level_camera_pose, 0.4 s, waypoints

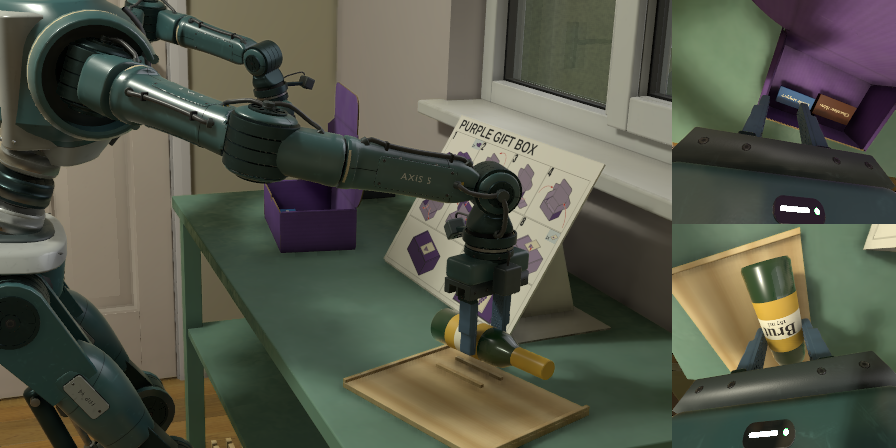R 205 517 1215, 0 100 -1, 79 1 62, 47. L -93 442 1979, 23 97 9, 33 0 -94, 40. Base. Camera 581, 0 28 96, 100 -2 0
R551629554500600499579501562047 L477610745523597509533500406040 B500500500

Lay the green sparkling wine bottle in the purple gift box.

R545622571504600500581496559037
